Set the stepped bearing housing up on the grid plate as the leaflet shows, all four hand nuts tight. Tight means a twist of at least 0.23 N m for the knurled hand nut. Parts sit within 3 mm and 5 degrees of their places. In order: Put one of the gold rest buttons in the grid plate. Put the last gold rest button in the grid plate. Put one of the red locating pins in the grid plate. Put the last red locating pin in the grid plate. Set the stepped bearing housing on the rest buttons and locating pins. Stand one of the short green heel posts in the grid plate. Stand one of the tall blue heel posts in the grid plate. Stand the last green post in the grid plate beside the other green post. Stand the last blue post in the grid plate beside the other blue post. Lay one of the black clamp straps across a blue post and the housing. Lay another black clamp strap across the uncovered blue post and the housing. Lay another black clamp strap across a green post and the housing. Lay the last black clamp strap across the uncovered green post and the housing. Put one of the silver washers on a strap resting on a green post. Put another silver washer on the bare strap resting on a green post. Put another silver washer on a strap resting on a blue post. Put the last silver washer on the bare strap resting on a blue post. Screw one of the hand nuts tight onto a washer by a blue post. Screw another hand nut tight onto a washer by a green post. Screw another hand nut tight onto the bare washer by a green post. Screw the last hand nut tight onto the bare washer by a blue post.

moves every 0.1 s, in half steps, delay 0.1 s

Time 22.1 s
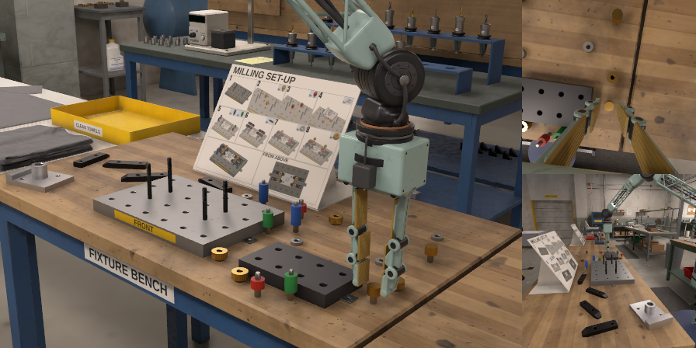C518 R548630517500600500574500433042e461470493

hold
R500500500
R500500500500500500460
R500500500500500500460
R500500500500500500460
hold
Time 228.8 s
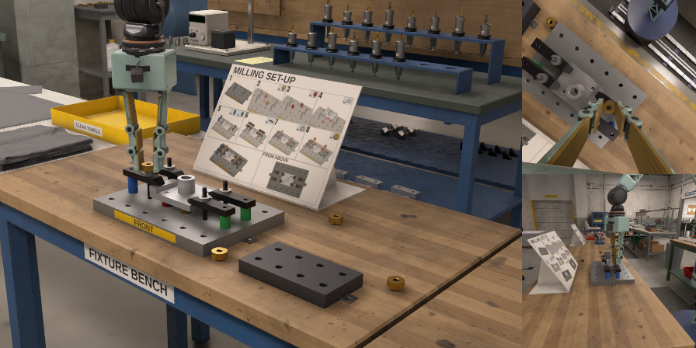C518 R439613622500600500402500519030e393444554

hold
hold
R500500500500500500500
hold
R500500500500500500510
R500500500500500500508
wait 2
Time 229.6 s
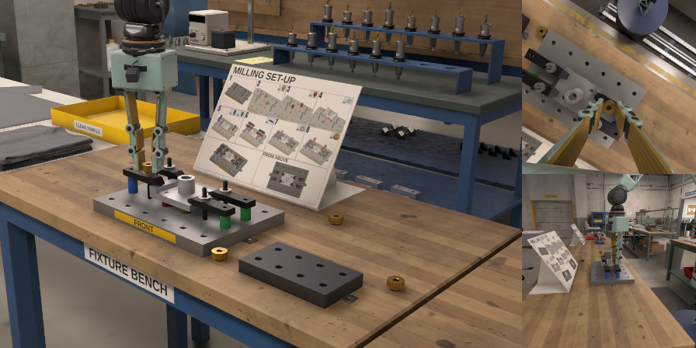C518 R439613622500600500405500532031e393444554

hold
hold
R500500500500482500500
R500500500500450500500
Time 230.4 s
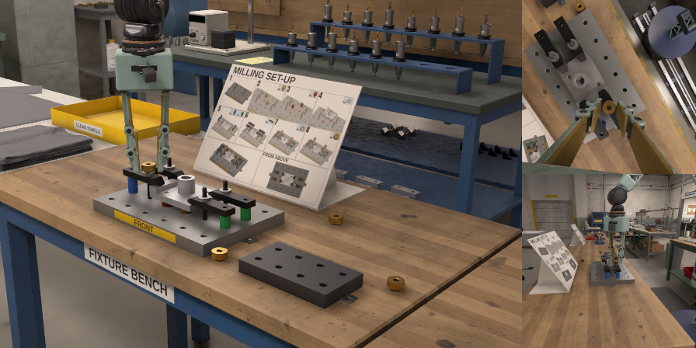C518 R439613622500600500403500477038e393444554

R500500500500418500500
R500502500500418500500
R500500500500418500500
R500500500500418500500
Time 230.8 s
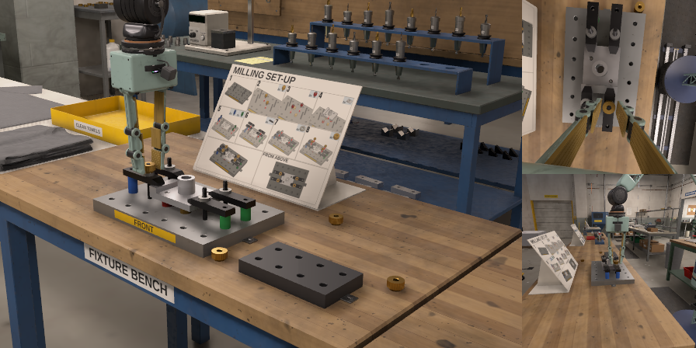C518 R439613622500600500428500430038e393444554

R500500500500420500500
R500500500500420500500
R500500500500418500500
R500500500500418500500
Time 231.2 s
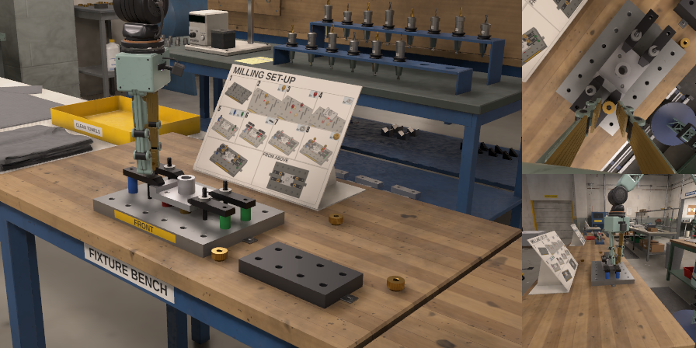C518 R439613622500600500481500402038e393444554

R500500500500418502500
R500500500500418500500
R502500500500420500500
R500500500500420500500
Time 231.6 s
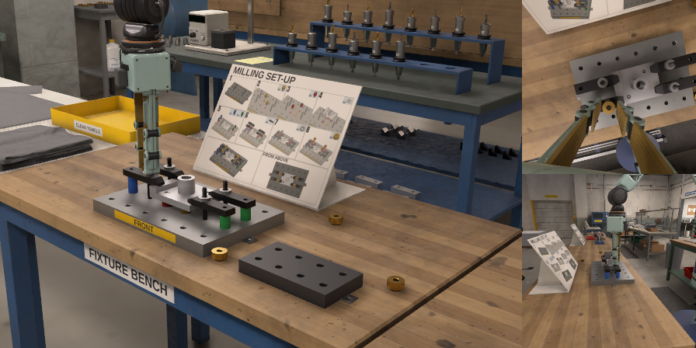C518 R439613622500600500548500413038e393444554

R500500500500418500500
R500500500500418500500
R500500500500418500500
R500500500500418500500
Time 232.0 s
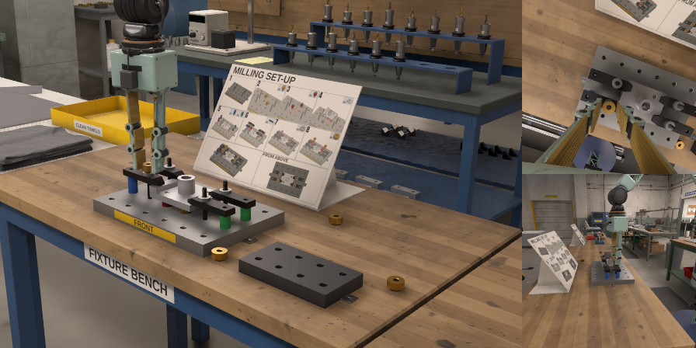C518 R439613622500600500590500456038e393444554

R500500500500418500500
R500500500500420500500
R500500500500420500500
R500500500500418500500
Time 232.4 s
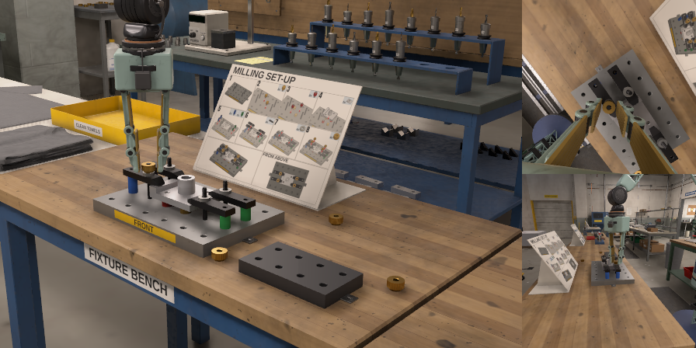C518 R439613622500600500600500508038e393444554

R500500500500418500500
R500500500500418500500
R500500500500418500500
R500500500500420500500
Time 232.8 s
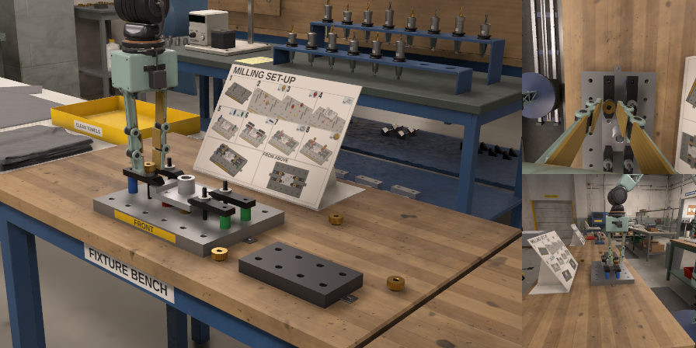C518 R439613622500600500571500570038e393444554

R500500500500420500500
R500500500500418500500
R500500500500418500500
R500500500500420500500
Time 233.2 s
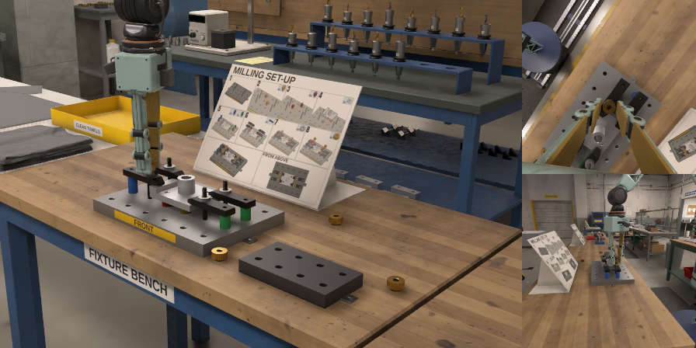C518 R439613622500600500518500598038e393444554

R500500500500418500500
R500500500500418500500
R500500500500420500500
R500500500500424500500
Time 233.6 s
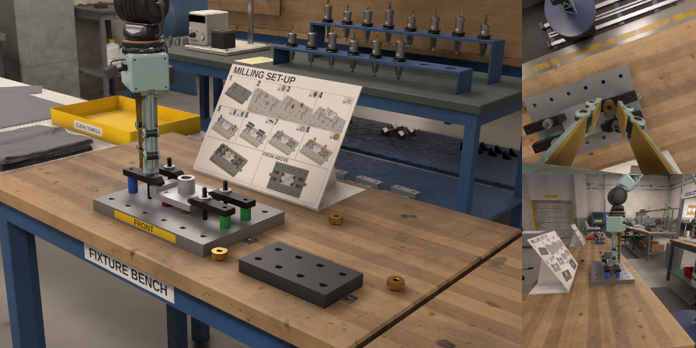C518 R439613622500600500458500591038e393444554

R500500500500452500500
hold
hold
R500500500500500500462
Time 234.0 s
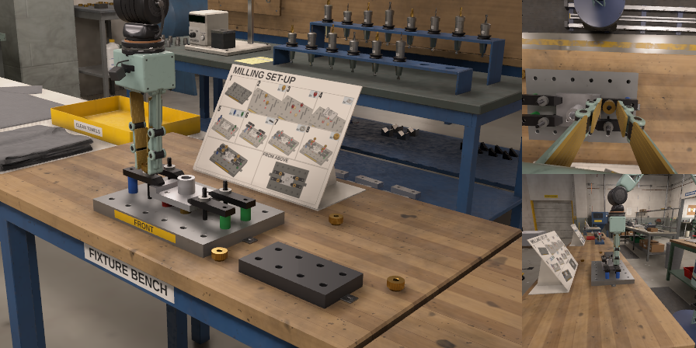C518 R439613622500600500434500575038e393444554

hold
hold
hold
hold
hold
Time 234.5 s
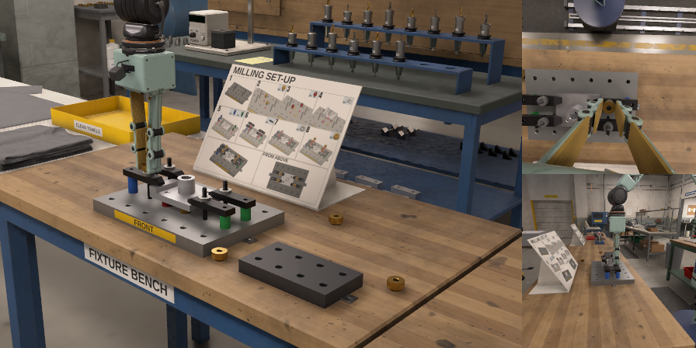C518 R439613622500600500434500575031e393444554

R500500500500506500500
R500500500500534500500
R500500500500566500500
R500500500500580500500
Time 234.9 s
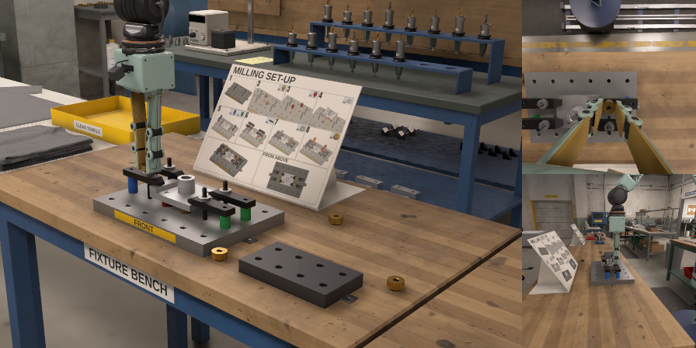C518 R439613622500600500442500581030e393444554

R500500500500582500500
R500500500500582500500
R500500500500582500500
R500500500500582500500
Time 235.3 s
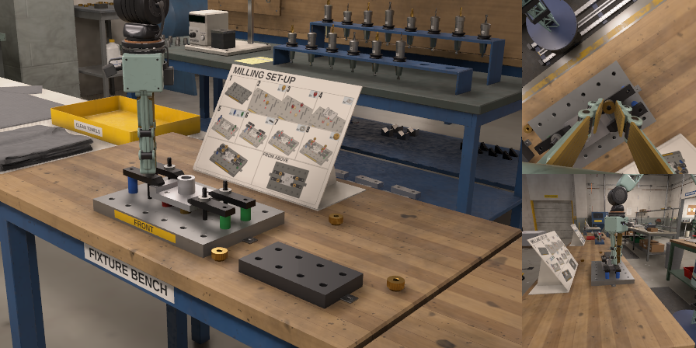C518 R439613622500600500499500600030e393444554

R500500500500580500500
R500500500500580500500
R500498500500582500500
R500498500500582500500
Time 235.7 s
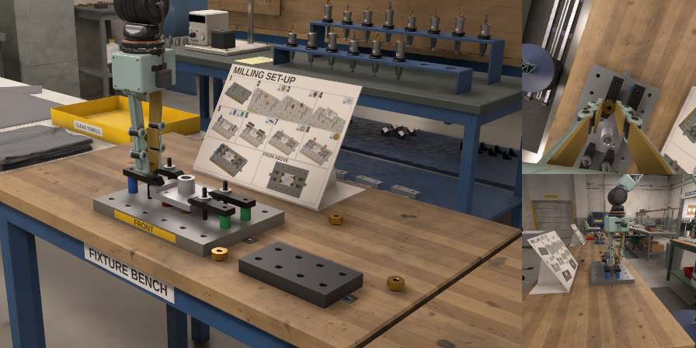C518 R439613622500600500556500583030e393444554

R500498500500582500500
R500498500500582500500
R500498500500582500500
R500498500500582500500
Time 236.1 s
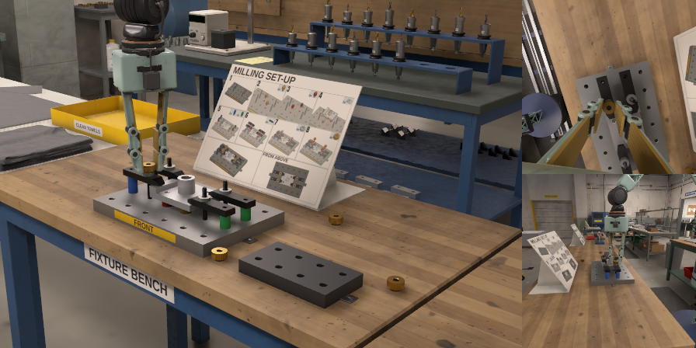C518 R439613622500600500594500535030e393444554

R500498500500582500500
R500498500500580500500
R500498500500582500500
R500498500500582500500
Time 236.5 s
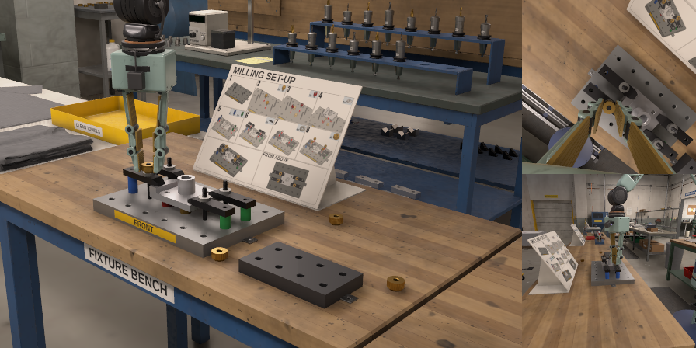C518 R439613622500600500597500474030e393444554

R500498500500582500500
R500498500500582500500
R500498500500582500500
R500498500500582500500
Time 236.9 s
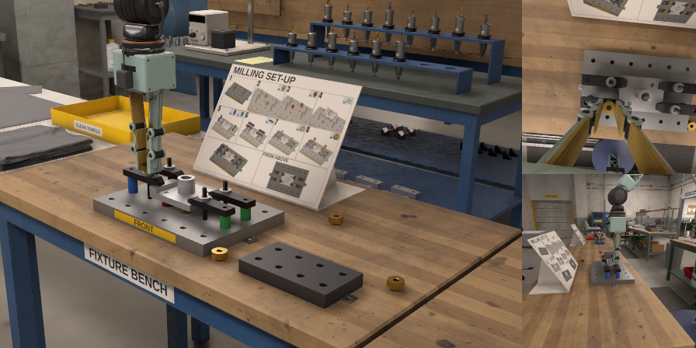C518 R439613622500600500564500423030e393444554

R500498500500582500500
R500498500500584500500
R500500500500584500500
R500498500498584500500
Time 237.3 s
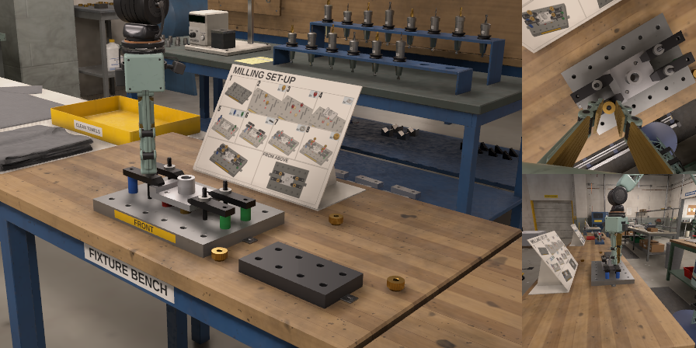C518 R439613622500600501509501400030e394443553

R500498500496584501500
R500500500500584502500
R500500500501584502500
R500500500500586500500
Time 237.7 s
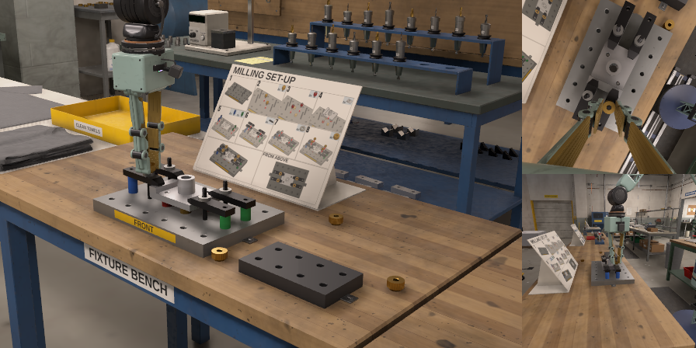C518 R439613622500600500457500410029e393444554

R500500500500586500500
R500500500498584500500
R500500500498584500500
R500500500500584500500
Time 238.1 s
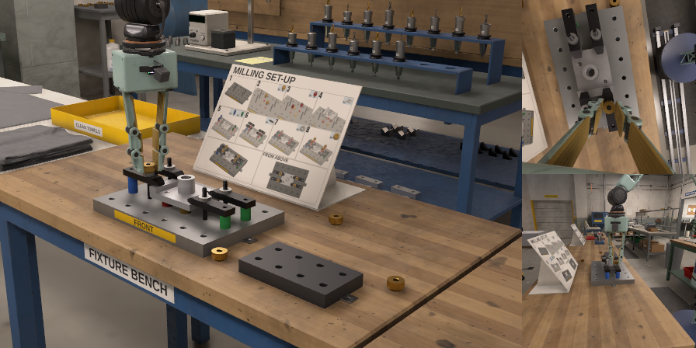C518 R439613622500600500409500458030e394444554

R500500500500584498500
R500500500500562498500
R500500500500530500500
hold
